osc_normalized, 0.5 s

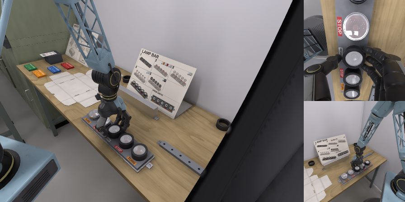R 460 -149 907, 2 -1 -100, 90 -43 2, 73, tips 0 -50 175, 30 34 178, 0 46 177, -30 34 178. Camera -55 -470 1487, 79 22 -58, 30 -95 4

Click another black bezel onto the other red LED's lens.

[0.000, 0.000, 0.000, 0.000, 0.000, 0.000, -0.27, 0.000, -0.038, 0.001, 0.000, 0.106, 0.000, 0.000, 0.042, 0.001, 0.000, 0.103, -0.006]
